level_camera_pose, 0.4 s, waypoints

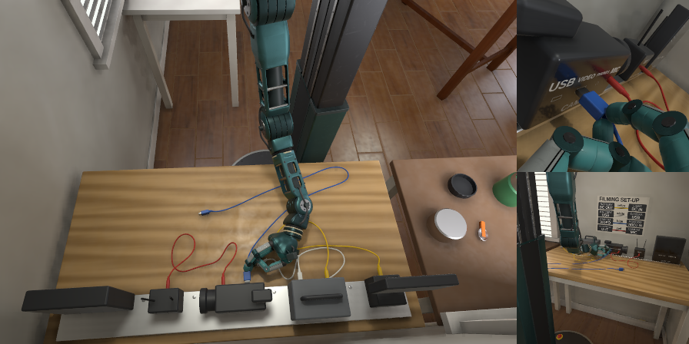R 7 915 150, -82 17 -54, -55 -1 83, 15, tips 0 29 103, 11 6 152, -5 3 148. Base. Camera 967, 3 89 46, 100 -3 0
R502729288418517446445499583015t500500500i500500500m500500500 B500500500

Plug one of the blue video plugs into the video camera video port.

R500730287418517446445499583000t500500501i488492492m513492491
